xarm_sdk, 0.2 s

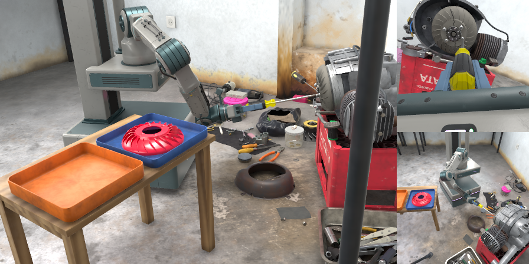R 560 -71 354, 97 12 19, 5 -93 36, 31. Base. Camera 746 -1589 952, -25 87 -42, 97 25 -6
arm.set_servo_cartesian([560.1, -70.6, 353.7, 62.3, -66.3, 122.9])
arm.set_gripper_position(238)
base.move(0.0, 0.0, 0.0)

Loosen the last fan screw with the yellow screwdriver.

arm.set_servo_cartesian([565.1, -70.6, 354.4, 61.9, -66.9, 123.5])
arm.set_gripper_position(163)
base.move(-0.1, 0.0, 0.0)
